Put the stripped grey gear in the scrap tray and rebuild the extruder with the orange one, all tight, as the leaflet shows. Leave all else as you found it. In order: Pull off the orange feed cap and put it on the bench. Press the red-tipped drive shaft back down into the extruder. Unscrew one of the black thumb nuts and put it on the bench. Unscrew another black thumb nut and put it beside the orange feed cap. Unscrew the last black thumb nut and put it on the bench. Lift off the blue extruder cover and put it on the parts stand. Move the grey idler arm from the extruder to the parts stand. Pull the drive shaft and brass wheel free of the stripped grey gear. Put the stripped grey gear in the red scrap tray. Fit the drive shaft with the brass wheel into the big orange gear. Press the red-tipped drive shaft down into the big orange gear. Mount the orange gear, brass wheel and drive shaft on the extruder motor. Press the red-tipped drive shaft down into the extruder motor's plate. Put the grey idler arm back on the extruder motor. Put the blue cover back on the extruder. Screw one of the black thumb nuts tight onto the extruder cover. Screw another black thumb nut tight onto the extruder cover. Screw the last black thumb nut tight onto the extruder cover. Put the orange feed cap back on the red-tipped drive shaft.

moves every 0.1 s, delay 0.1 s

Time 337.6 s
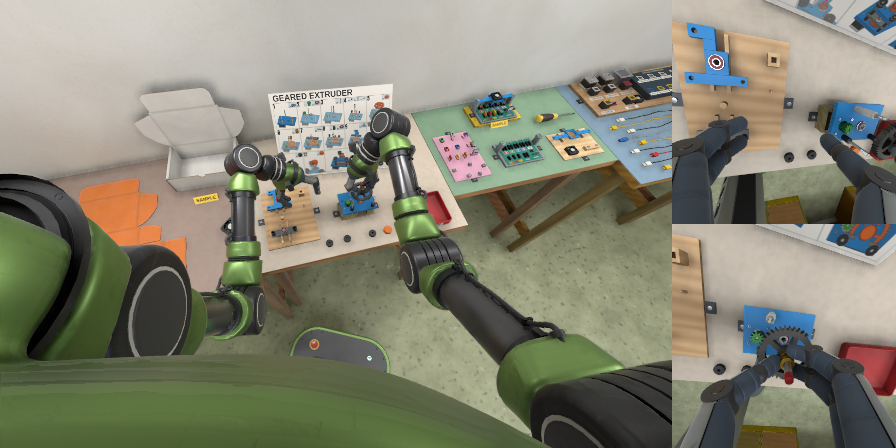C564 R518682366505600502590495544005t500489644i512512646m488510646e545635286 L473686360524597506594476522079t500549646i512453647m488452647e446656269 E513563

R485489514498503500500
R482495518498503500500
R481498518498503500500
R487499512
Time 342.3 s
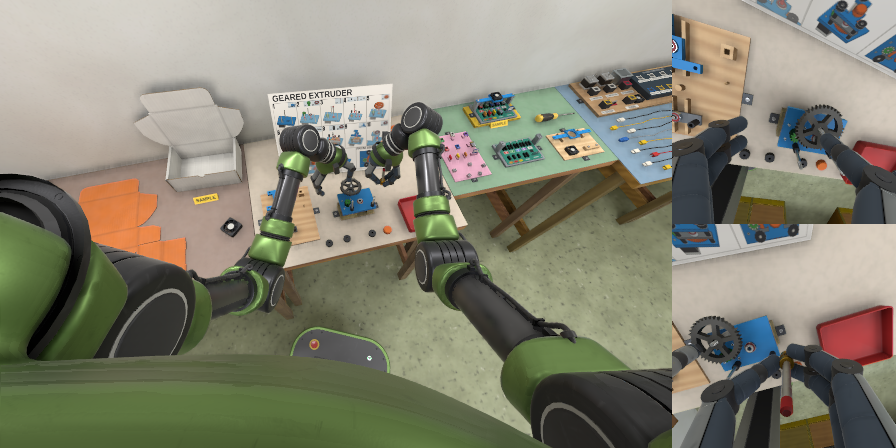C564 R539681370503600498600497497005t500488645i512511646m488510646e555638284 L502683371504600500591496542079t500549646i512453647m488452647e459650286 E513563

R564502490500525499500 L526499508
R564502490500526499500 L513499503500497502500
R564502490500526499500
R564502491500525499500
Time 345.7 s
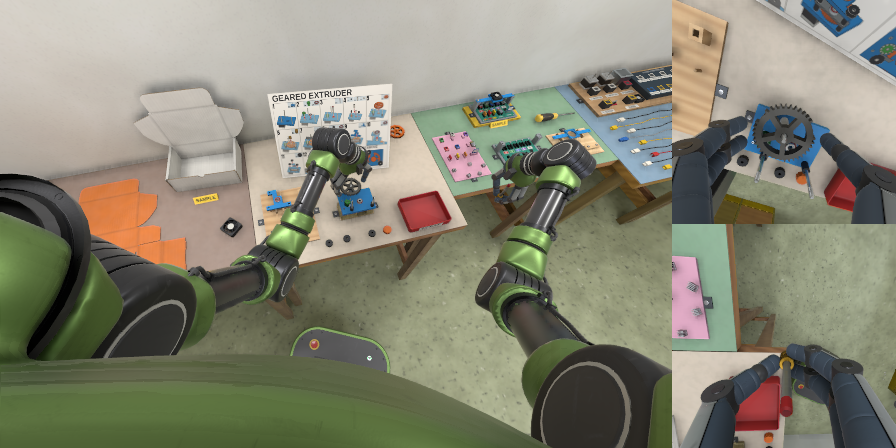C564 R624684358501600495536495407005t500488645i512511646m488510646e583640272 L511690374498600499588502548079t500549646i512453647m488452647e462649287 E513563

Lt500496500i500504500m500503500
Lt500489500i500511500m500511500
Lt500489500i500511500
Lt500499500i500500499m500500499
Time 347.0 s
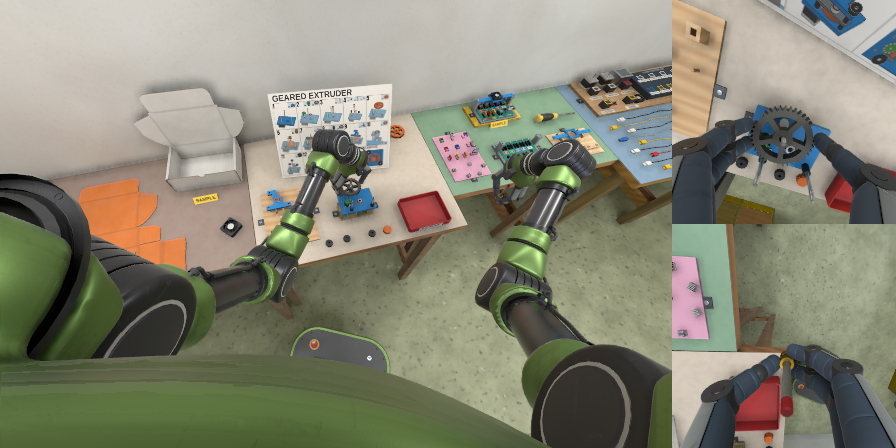C564 R624684358501600495537495407005t500488645i512511646m488510646e583640272 L511691374499600499588502547064t500541645i512459647m488459647e461649287 E513563

L499494499
L499489499
L499486499
L499484499
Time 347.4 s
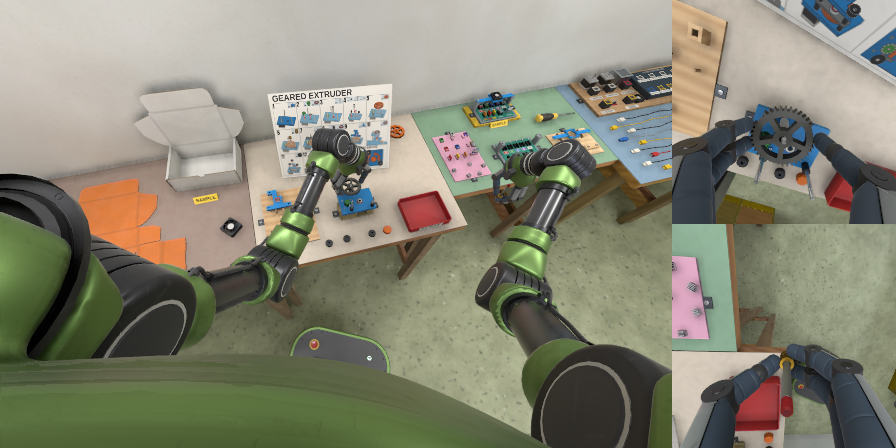C564 R624684358501600495537495407005t500488645i512511646m488510646e583640272 L511690374499600499588502548064t500541645i512459647m488459647e461649287 E513563

L499480499
L499478499
L500482499
Lt500491499i500508499m500509499
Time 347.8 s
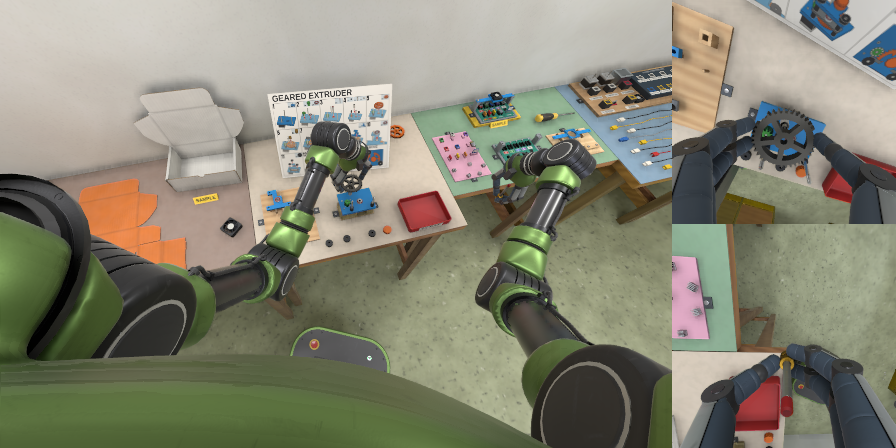C564 R624684358501600495537495407005t500488645i512511646m488510646e583640272 L510684374499600500588501547062t500539645i512461647m488460647e462649288 E513563

hold
hold
hold
L512500497
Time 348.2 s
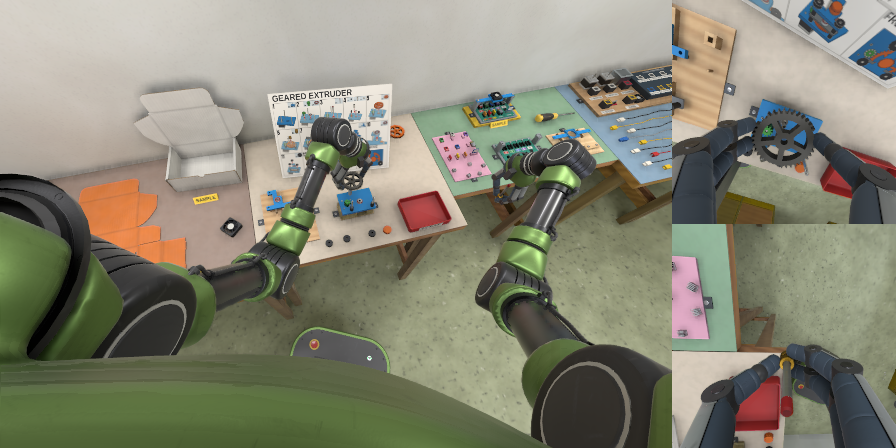C564 R624684358501600495537495407005t500488645i512511646m488510646e583640272 L511682373499600499588502548061t500539645i512462647m488460647e462648289 E513563

L528500495500501500500
L547501493500502500500
L559502491500502500500
L567502489500502500500
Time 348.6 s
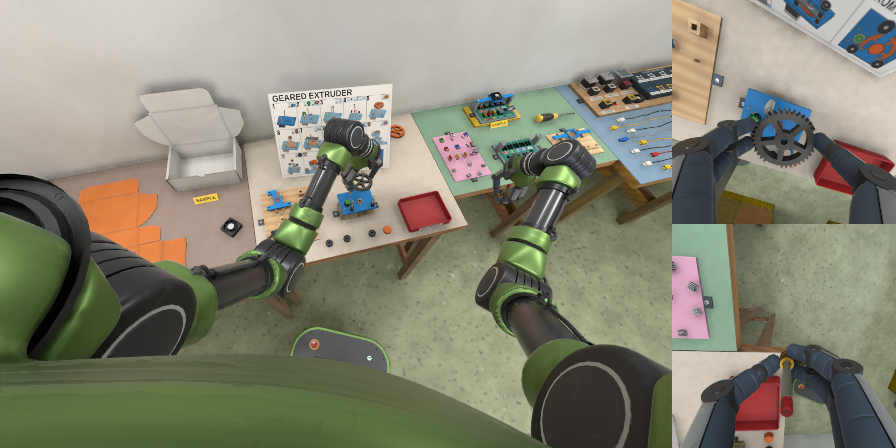C564 R624684358501600495536495407005t500488645i512511646m488510646e583640272 L521682372498600499589502546061t500539645i512462647m488460647e465647290 E513563

L570502488500502500500
L571501488500502500500
L570502489500502499500
L568505489500502499500
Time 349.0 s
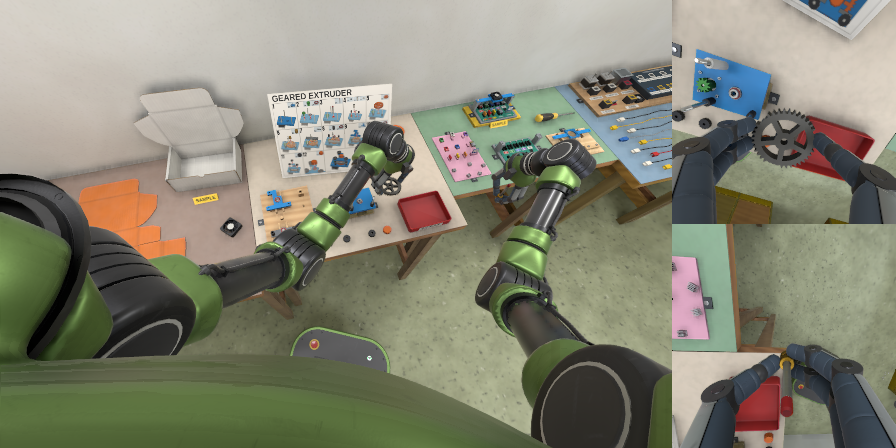C564 R624684358501600495536495407005t500488645i512511646m488510646e583640272 L547683368498600499590503544061t500539645i512462647m488460647e479641294 E513563

L566510489501503499500
L561518490
L553526491501502499500
L538533493500502499500
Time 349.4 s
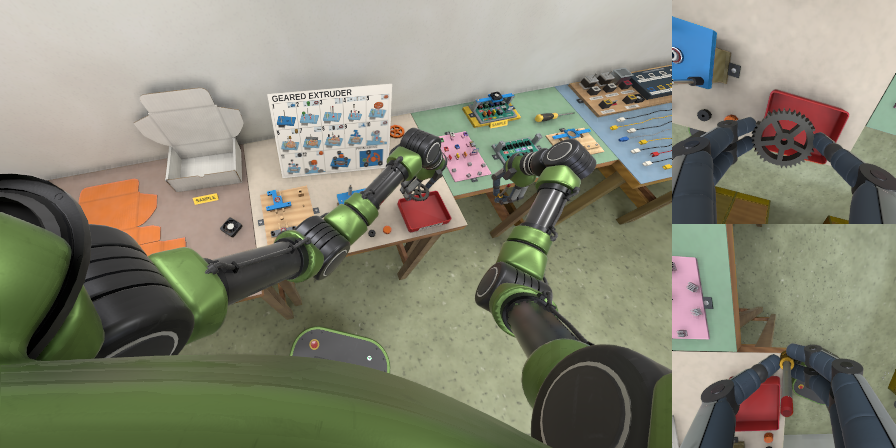C564 R624684358501600495537495407005t500488645i512511646m488510646e583640272 L566688365498600499591502542061t500539645i512462647m488460647e488635296 E513563

L522535495
L509526497
hold
hold
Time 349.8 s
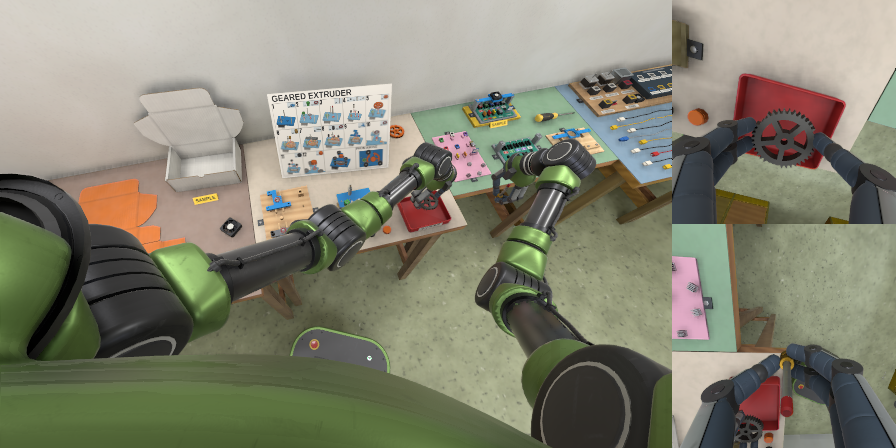C564 R624684358501600495537495407005t500488645i512511646m488510646e583640272 L574698364498600499591502541061t500539645i512462647m488460647e496628299 E513563

L498500499
R499499499
hold
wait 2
L500510498500501500500
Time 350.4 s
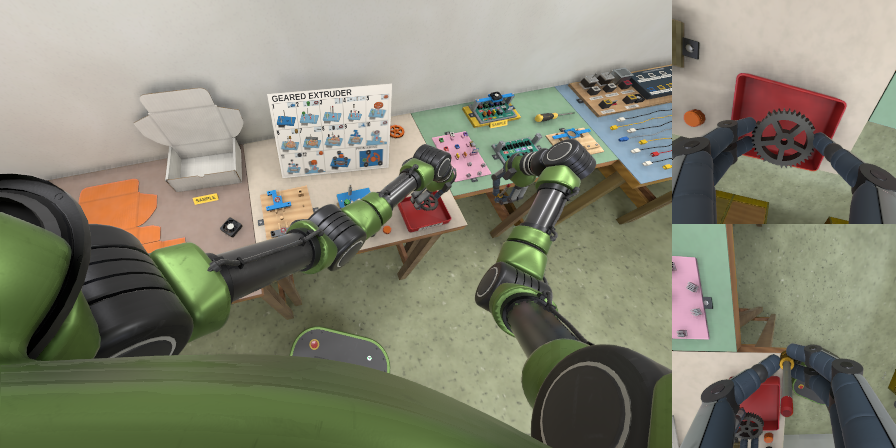C564 R624684358501600495536495407005t500488645i512511646m488510646e583640272 L574699364498600499591502540061t500539645i512462647m488460647e496628299 E513563

L501521496
L501529496
L500530496
L500525498
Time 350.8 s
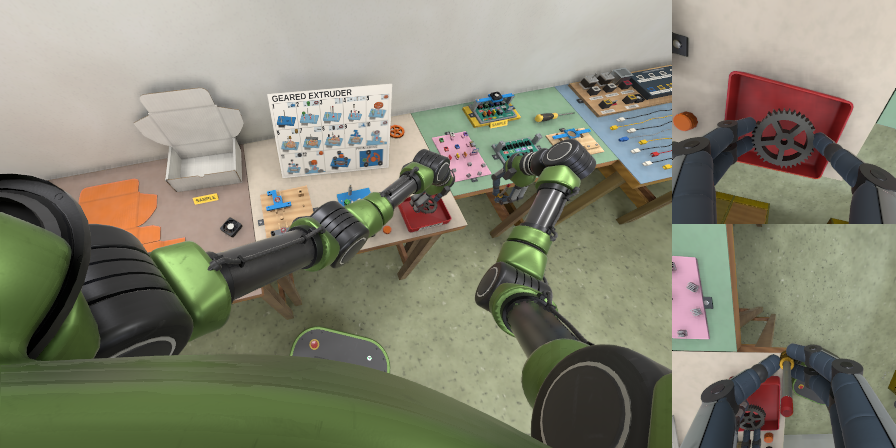C564 R624684358501600495537495407005t500488645i512511646m488510646e583640272 L575706363498600499592502540061t500539645i512462647m488460647e499624301 E513563

L498519498t500493499i500505499m500506499
L498510499t500498500i500502500m500502500
Lt500501500i500499500m500499500
Lt500502500i500498500m500498500
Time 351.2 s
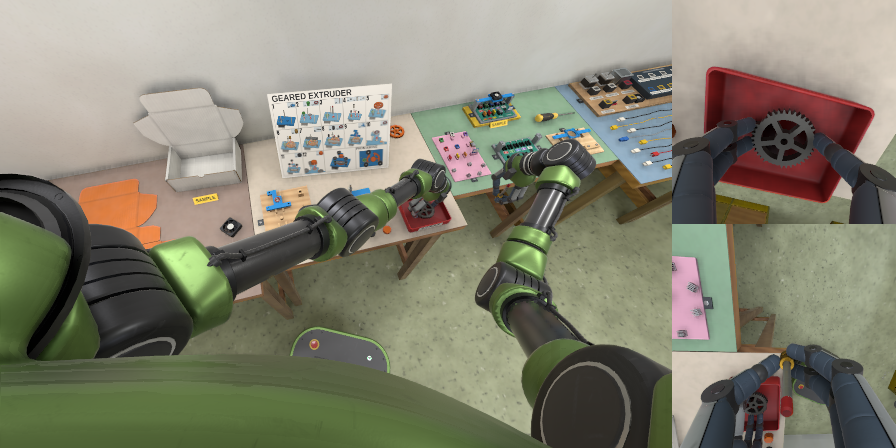C564 R624684358501600495537495407005t500488645i512511646m488510646e583640272 L575712363498600499592502540062t500539645i512462646m488460646e501619303 E513563

Lt500503500i500497500m500497500
hold
Li500498500m500498500
Lt500501500m500499500
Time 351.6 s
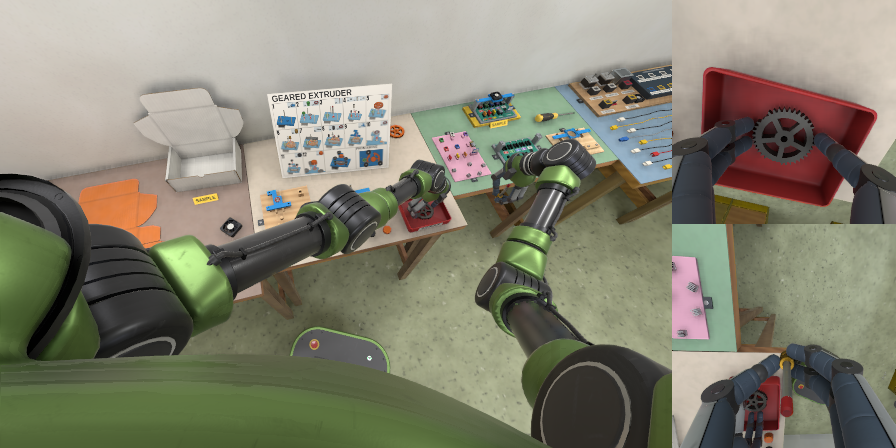C564 R624684358501600495537495407005t500488645i512511646m488510646e583640272 L575712363498600499592502540068t500543645i512458647m488457647e502618304 E513563

Lm500501500
Li500499500m500501500
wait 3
L498489498
L498478498
L497464498
L495454498501501499500
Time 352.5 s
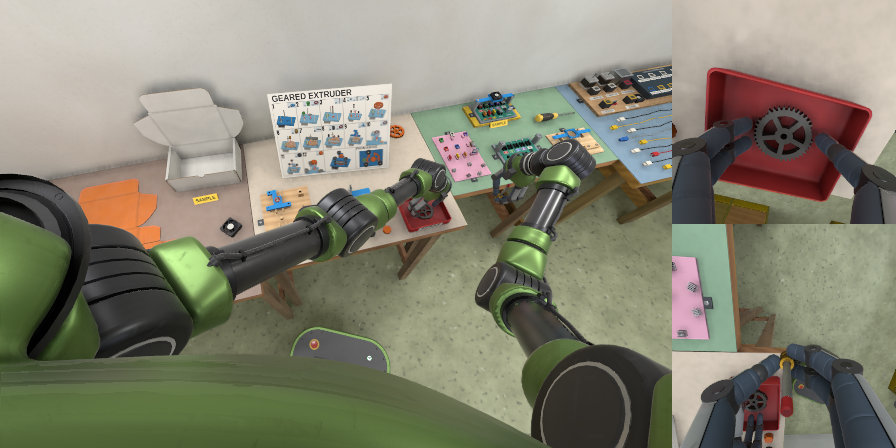C564 R624684358501600495537495407005t500488645i512511646m488510646e583640272 L575710363498600499592502540068t500543645i512458647m488458647e500621302 E513563

L487448497501502498500
L476448497501502497500
L460459497501503496500
L445473497501503495500
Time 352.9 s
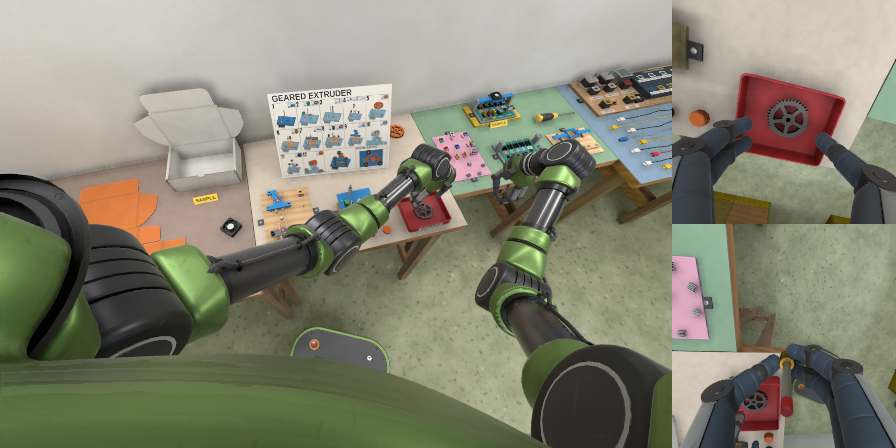C564 R624684358501600495537495407005t500488645i512511646m488510646e583640272 L570693363501600500593499538068t500543645i512458647m488458647e489635295 E513563

L434487497501503495500
L430494497501503496500
L429497497501503496500
Rt500505498m500498500 L429497496501503496500
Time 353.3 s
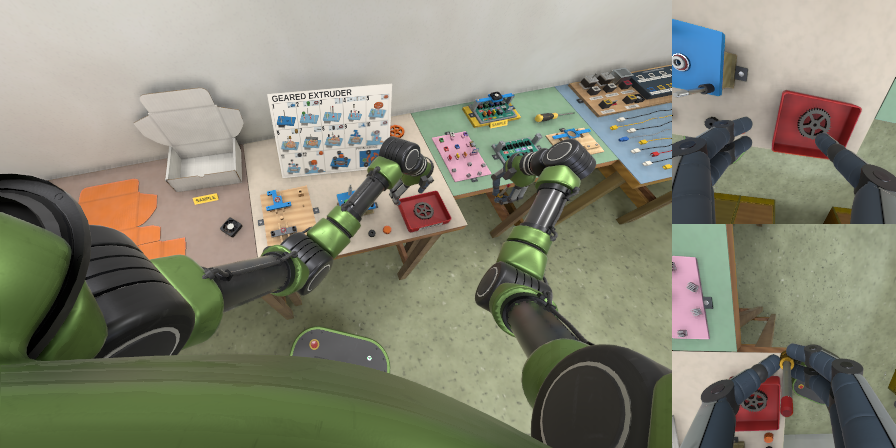C564 R624684358501600495537495407005t500488645i512511646m488510646e583640272 L553688362506600502593494535068t500543645i512458647m488458647e478643289 E513563

L429498496501503496500
L429498496501503496500t500496500i500503500m500504500
L425502498501503497500t500494500i500491502m500505500
L420501501501503497500t500497500i500473506m500504500
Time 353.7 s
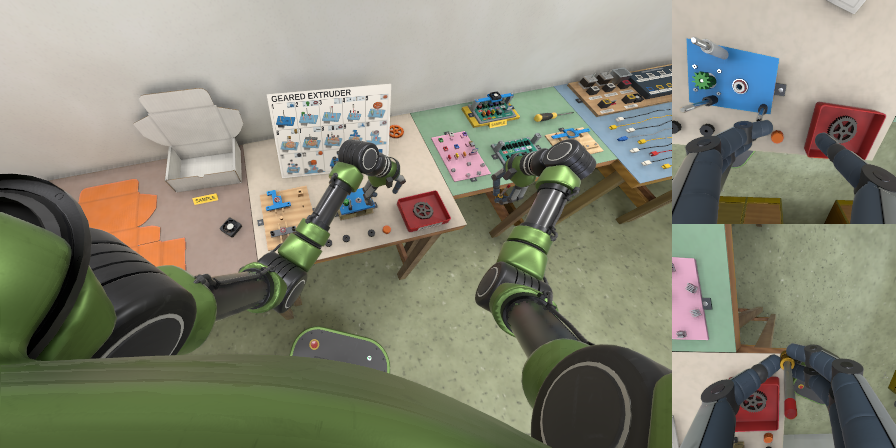C564 R623684359501600495536495407005t500489644i512511646m488510647e582640273 L528687362511599503594488531054t500542645i512481643m488459647e459652280 E513563

Rt500502500i500496499m500499500 L424498498501503496500
L428498497502503496500i500495500
Rm500499499 L431497495502503496500i500499500
L432497495502503496500
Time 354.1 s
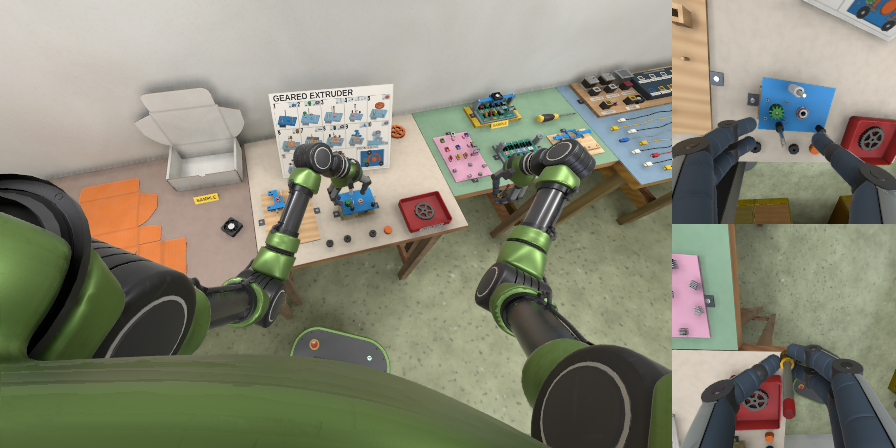C564 R624684358502600495537495407006t500488645i512512646m488511647e584640272 L508687361516599504594484528060t500539645i512462647m488462647e455654274 E513563

L432498496501503496500
L433498497501503497500
L439499497501503497500
L449499498501502498500
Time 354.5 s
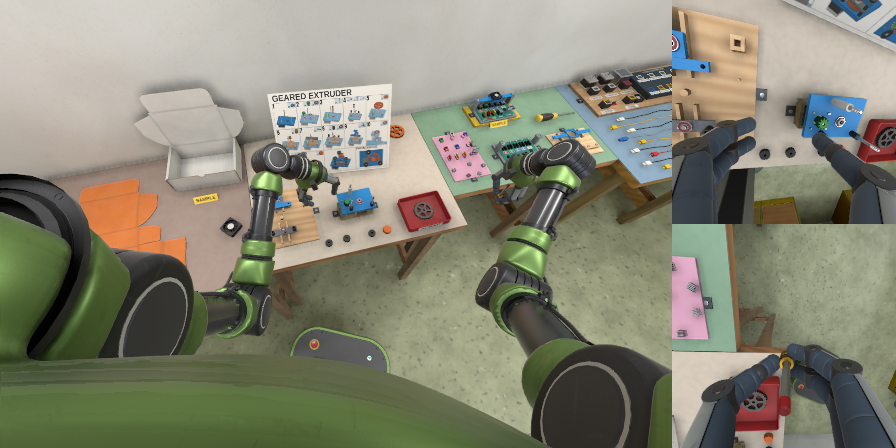C564 R624684359501600495536495407006t500488645i512511646m488511646e583640273 L485686361521598505594478525061t500539645i512462646m488462647e447656270 E513563

L467499498
L484499498500501500500
hold
hold
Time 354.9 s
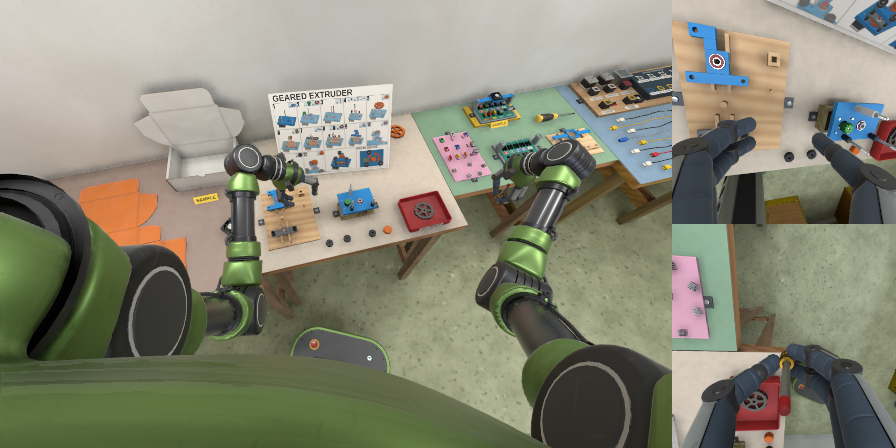C564 R624684359501600495536495407006t500488645i512511646m488511646e584640273 L472686360523597505594476523061t500539645i512462646m488462647e446656269 E513563

hold
hold
B502498503
B509492514
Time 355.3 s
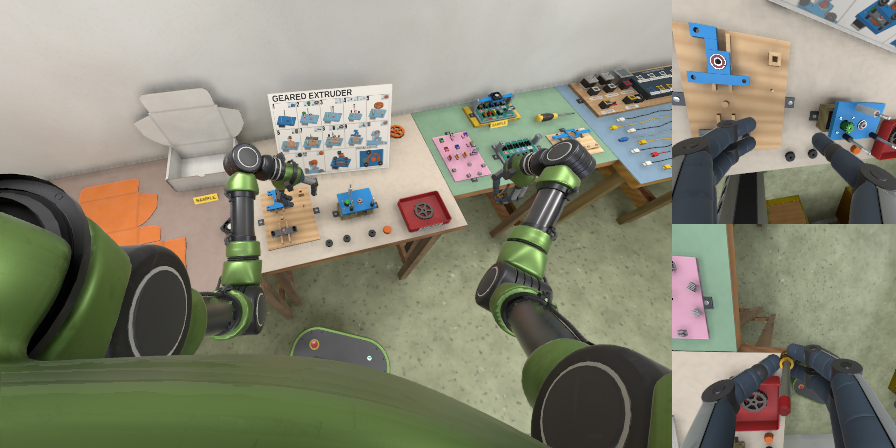C564 R624684359501600495536495407006t500488645i512511646m488511646e584640273 L472686360523597505595476522061t500539645i512462646m488462647e446656269 E513563

B519484529
B530476544
L503501503500500500500 B539470556
B546466566
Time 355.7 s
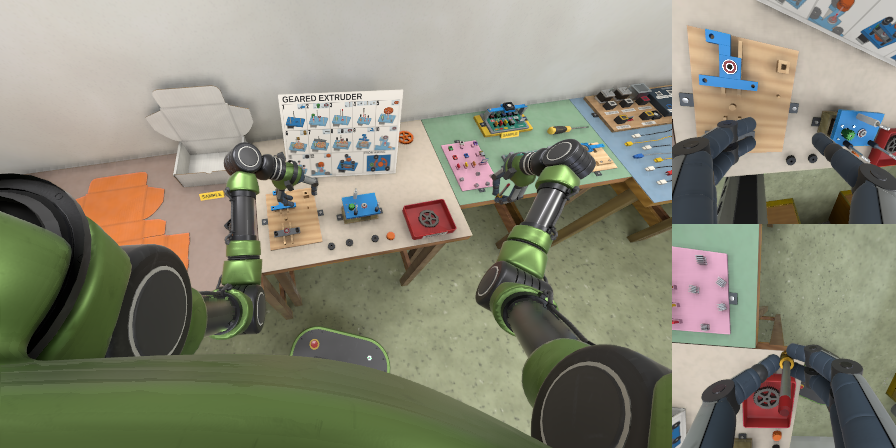C564 R625683360502600496536495407006t500488645i512511646m488511646e586640279 L473685361523597505595476522061t500539645i512462646m488462647e448656272 E513563

B550463572
B552462574
L498499498 B551463573
B547465568
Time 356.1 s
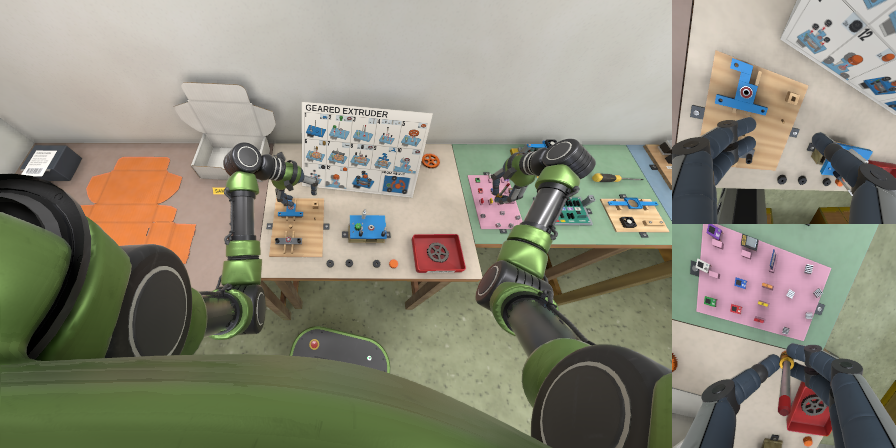C564 R624684359501600495537495407006t500488645i512511646m488511646e584639277 L471686360523597505595476522061t500539645i512462646m488462647e446656270 E513563

B541469560
B534475549
B524482536
Rt500504498i500497498m500499500 B513489521
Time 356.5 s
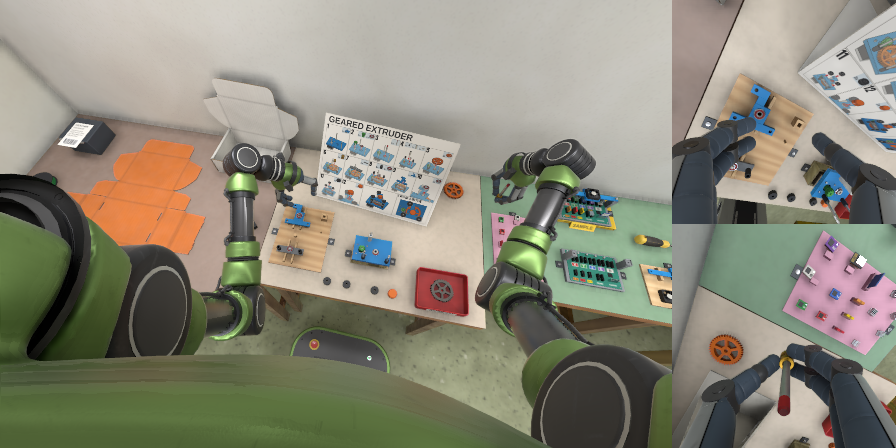C564 R623684358501600495537495407006t500488645i512511646m488511646e582640273 L471686359523597505595476522061t500539645i512462646m488462647e444656268 E513563

hold
hold
hold
hold
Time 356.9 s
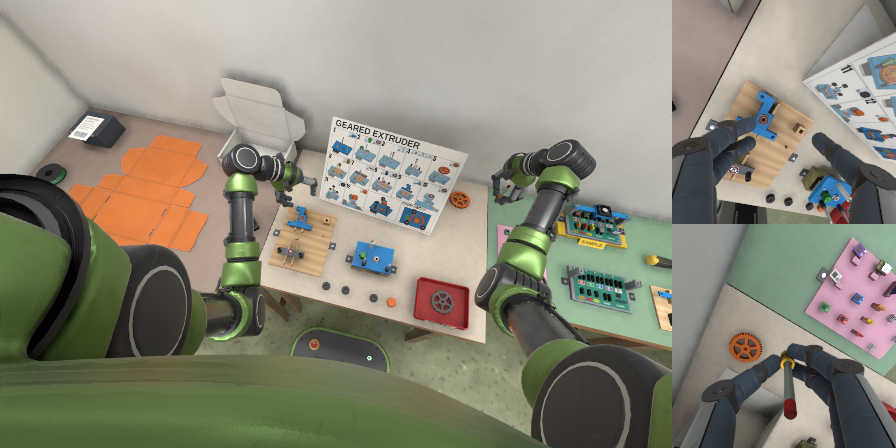C564 R624684358501600495537495407006t500489644i512512646m488511647e583640272 L471685359523597505594476522061t500539645i512462646m488462647e445656268 E513563

hold
hold
hold
hold
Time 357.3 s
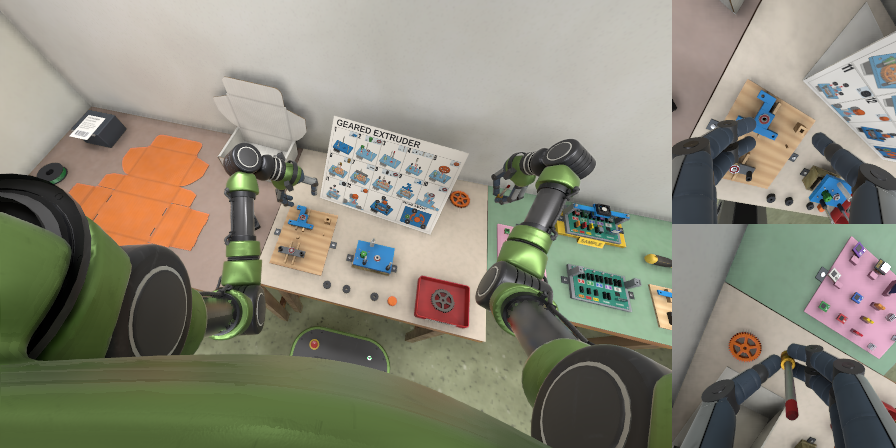C564 R624684359501600495537495407005t500489644i512512646m488511647e583640272 L472686360523597505595476522061t500539645i512462646m488462647e445656269 E513563

hold
hold
hold
hold
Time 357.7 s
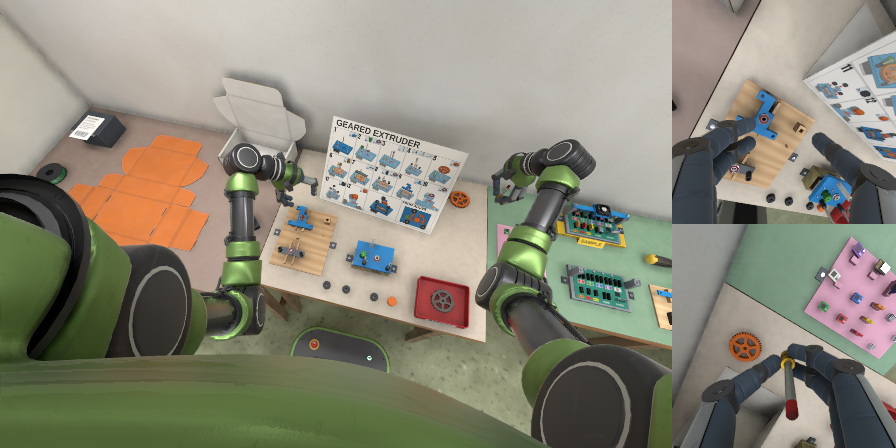C564 R624684359501600495536495407005t500489644i512512646m488511647e584640273 L472685360523597505594476522061t500539645i512462646m488462647e446656269 E513563

R495507506
R490514512501499500500
R484521518501498500500
R482524522501498500500
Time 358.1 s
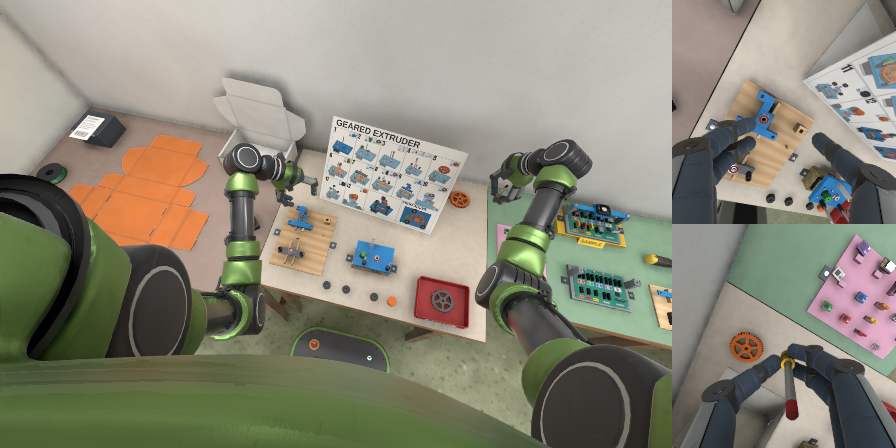C564 R623686360501600495537495407005t500489644i512512646m488511647e583639273 L472686360523597505595476522061t500539645i512462646m488462647e445656269 E513563

R480526524501498500500t500502500m500497499
R480527524501498500500t500502499i500495499
R480525522501498499500t500503499m500496499
R480524519t500505498i500495498
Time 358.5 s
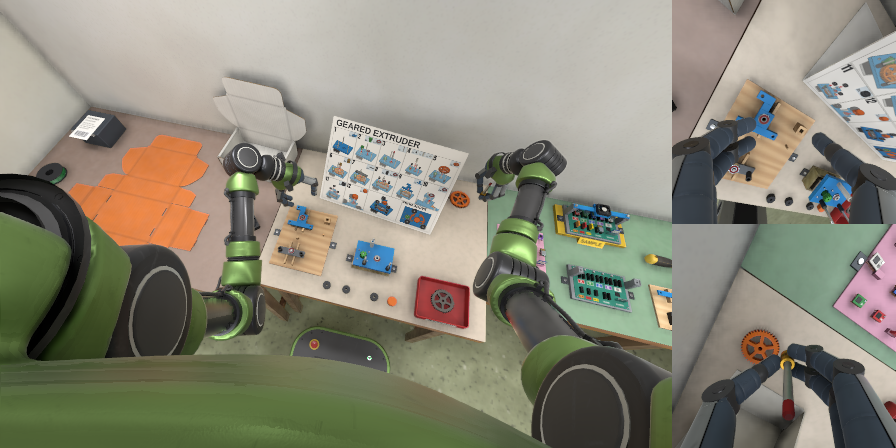C564 R616696369501600496539496408006t500489645i512512646m488511647e582636279 L472686360523597505594476522061t500539645i512462646m488462647e446656269 E513563

R481521516i500495498
R483519512i500494498
R488513508
hold
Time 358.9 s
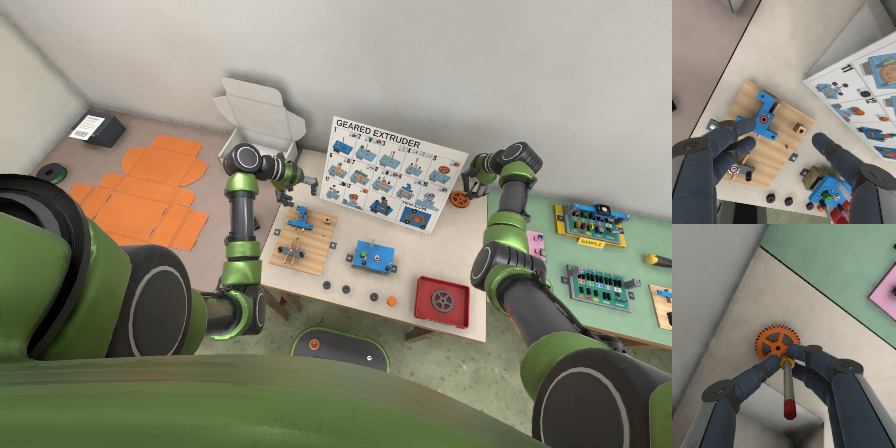C564 R611703375502600496540496408005t500489645i512511646m488510647e580634283 L472686360523597505594476522061t500539645i512462646m488462647e446656269 E513563

hold
hold
hold
hold
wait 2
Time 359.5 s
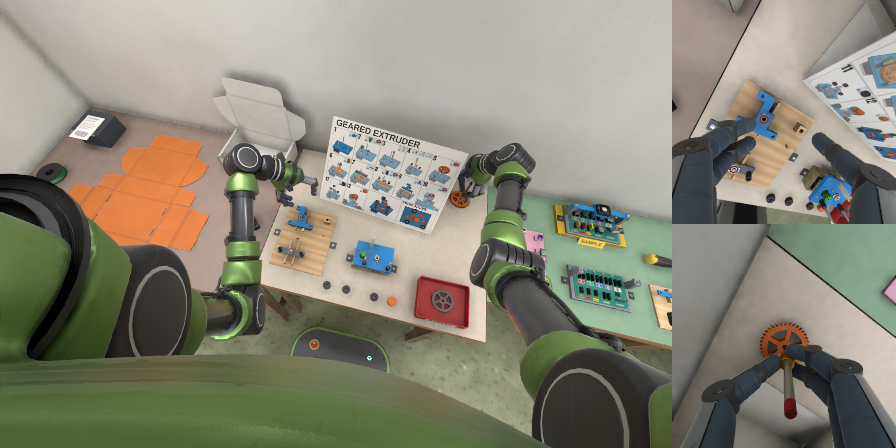C564 R610704375502600496540496408005t500489645i512511646m488510647e580633283 L472686360523597505594476522061t500539645i512462646m488462647e446656269 E513563

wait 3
R500505499502501501500
R500511499503503502500
R500515498503503502500
R500514498502503501500
R500509498
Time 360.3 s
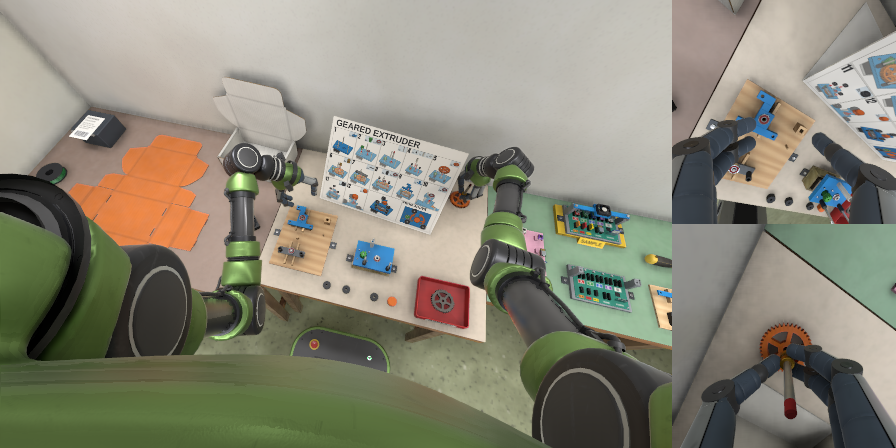C564 R610707376500600499538499407005t500489645i512511646m488510647e580634283 L472686360523597505594476522061t500539645i512462646m488462647e446656269 E513563

R500504499i500495498m500496498
hold
hold
hold
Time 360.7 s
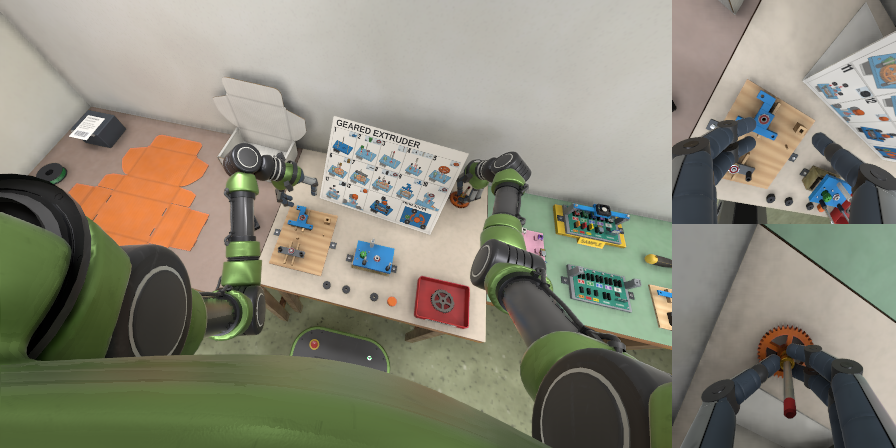C564 R610710375500600499537499407005t500489645i512511646m488510646e580634283 L472686360523597505594476522061t500539645i512462646m488462647e446656269 E513563

R500500499
R500501500
R500502500m500497499
R500502500t500503499i500497499m500498499
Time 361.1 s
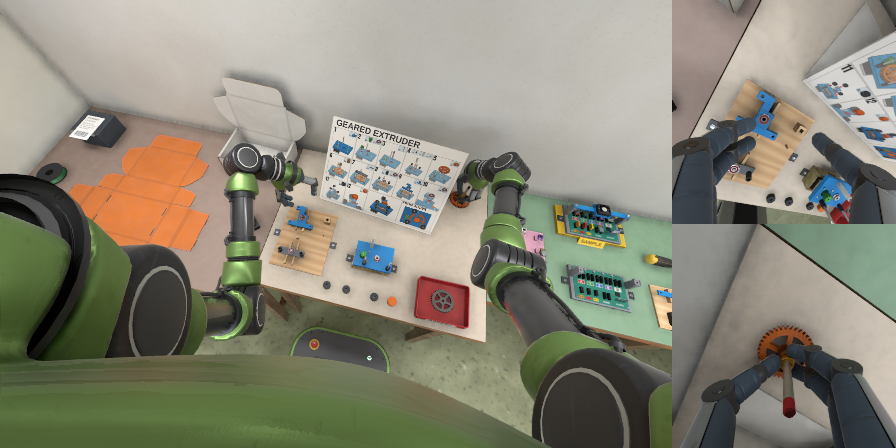C564 R610710376500600499537499407005t500489645i512511646m488510646e580634283 L472686360523597505594476522061t500539645i512462646m488462647e446656269 E513563

Rt500501500i500499500m500499500
Rt500499500i500501500m500501500
Rt500498500i500502500m500502500
Rt500497500i500503500m500503500
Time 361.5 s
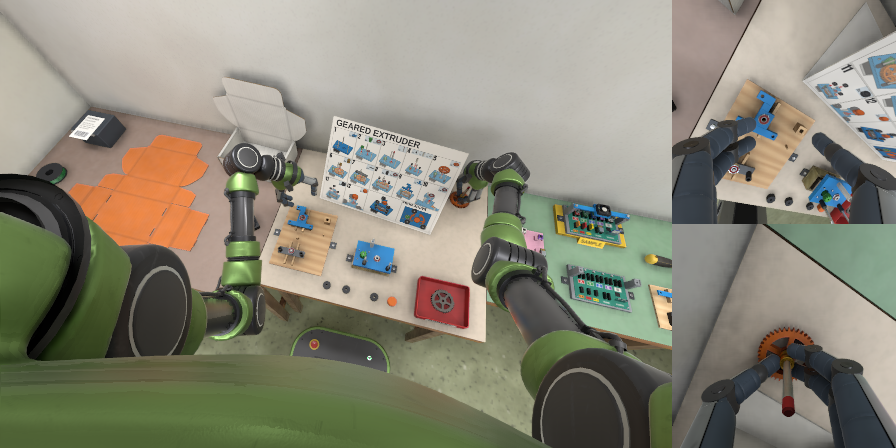C564 R610711376500600499537499407006t500488645i512512647m488510647e581633284 L472686360523597505594476522061t500539645i512462646m488462647e446656269 E513563

Rt500497500m500503500
Ri500502500
Rm500503500
Rt500499500
Rt500499500
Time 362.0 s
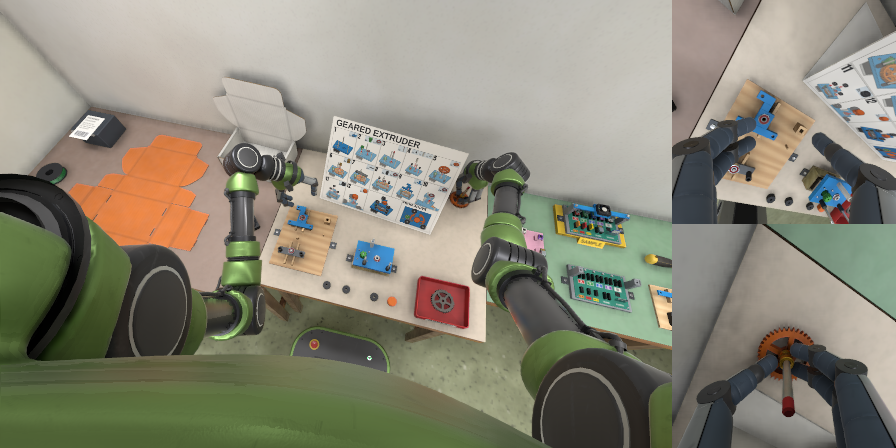C564 R610711376500600499537499407014t500484645i512515647m488515647e581633284 L472686360523597505594476522061t500539645i512462646m488462647e446656269 E513563

hold
R499498498
hold
R499497498
R500498499t500499500
hold
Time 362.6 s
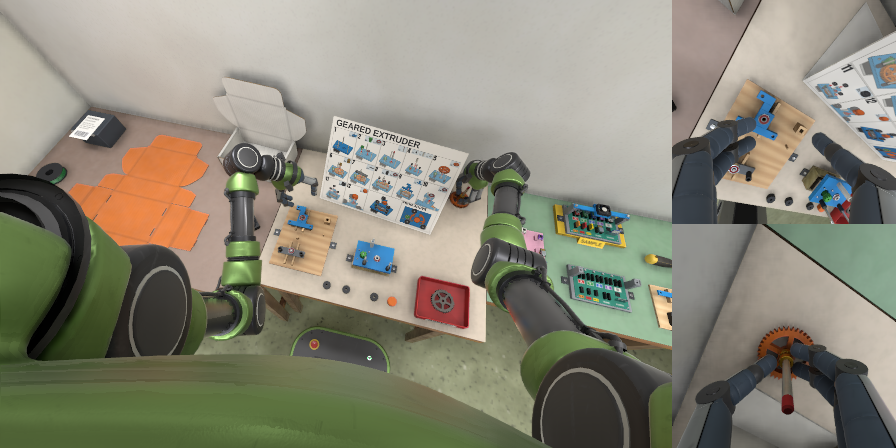C564 R610711376500600499537499407015t500484645i512516647m488516647e580633283 L472686360523597505594476522061t500539645i512462646m488462647e446656269 E513563

R500499499
hold
hold
R499500500498500499500
R499501501496500498500t500503500i500496500m500496500
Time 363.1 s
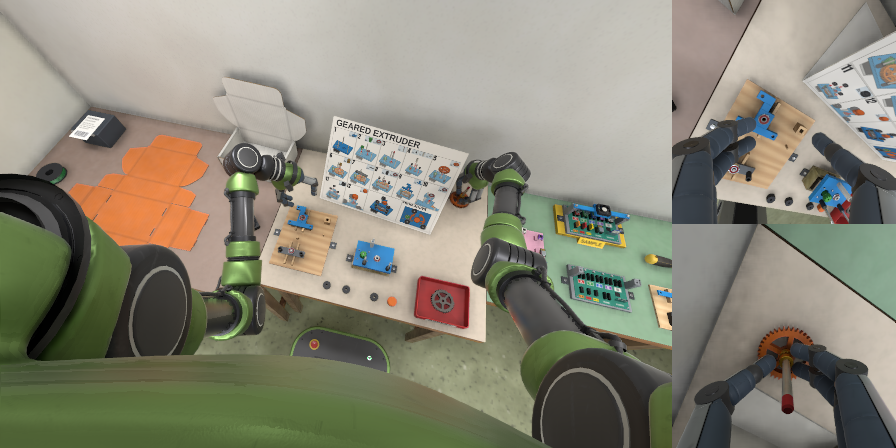C564 R610711376500600499537499407016t500483645i512516647m488516647e581633283 L472686360523597505594476522061t500539645i512462646m488462647e446656269 E513563

R499501502496500498500t500504500i500495500m500495500
Ri500495500m500495500
Rt500504500i500496500m500496500
Rt500501499i500499499m500499499
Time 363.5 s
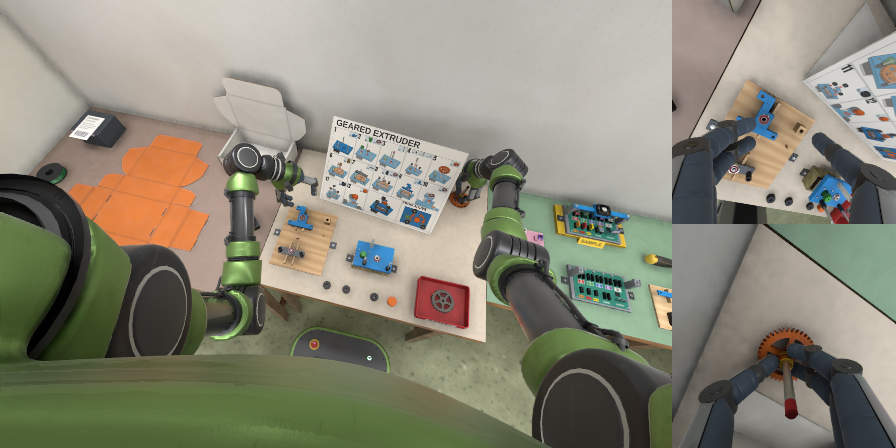C564 R610711376502600495536495407008t500486645i512511647m488511647e581631286 L472686360523597505594476522061t500539645i512462646m488462647e446656269 E513563

Rt500504498i500497498m500497498
hold
Rt500504499i500496499m500496499
hold
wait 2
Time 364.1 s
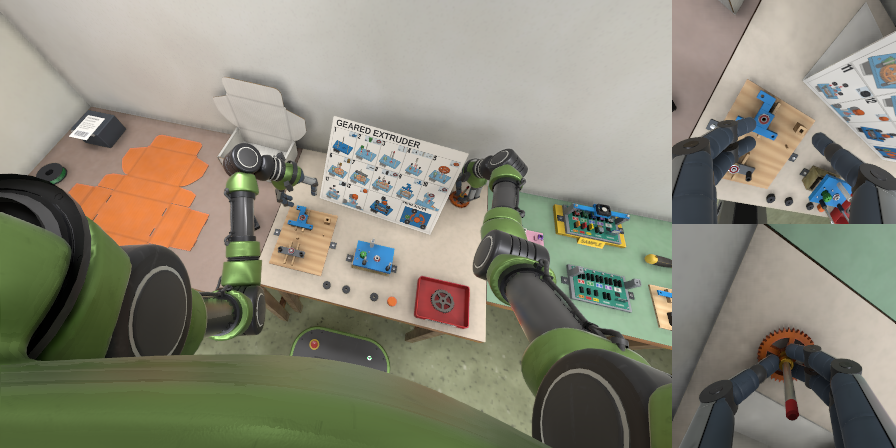C564 R610711376502600495536495407006t500487645i512510646m488510646e581630286 L472686360523597505594476522061t500539645i512462646m488462647e446656269 E513563

Rt500504499
hold
R500498498
R500497498
R499497498
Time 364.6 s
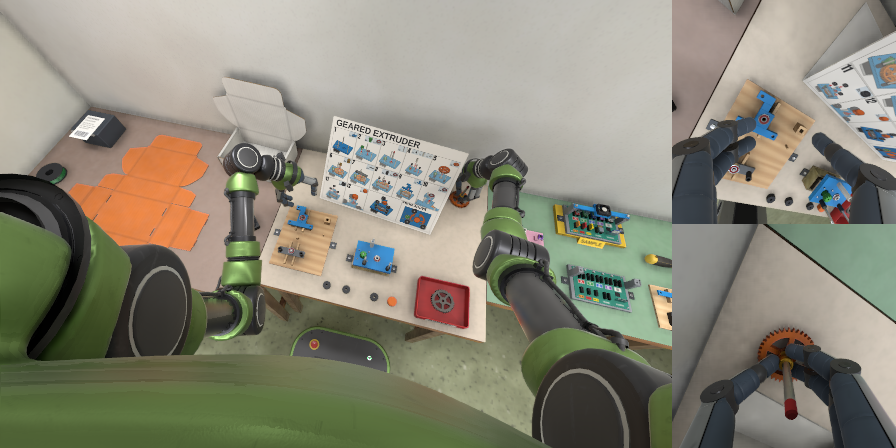C564 R610711376502600495536495407006t500487645i512510646m488510646e581631286 L472686360523597505594476522061t500539645i512462646m488462647e446656269 E513563

R498498497
R498500497
Ri500497499m500497499
R499501498t500501500i500499500m500499500
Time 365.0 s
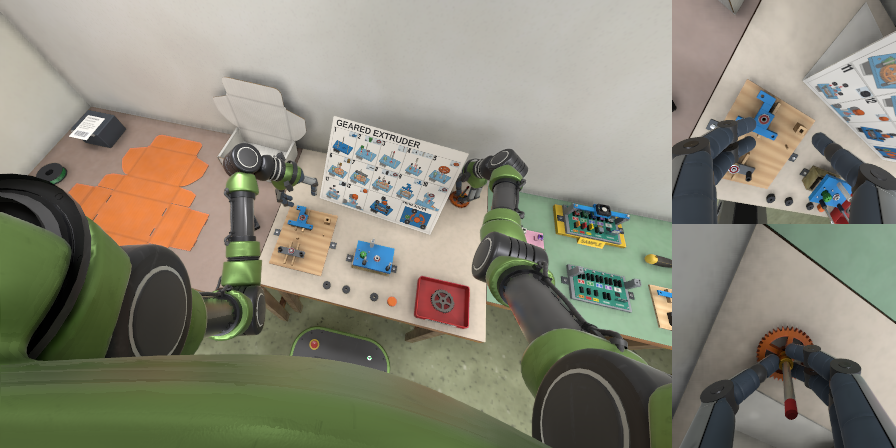C564 R610711376502600495536495407006t500487645i512510646m488510646e581631286 L472686360523597505594476522061t500539645i512462646m488462647e446656269 E513563

Rt500499500i500501500m500501500
Rt500498500i500502500m500502500
Rt500496500i500504500m500504500
hold
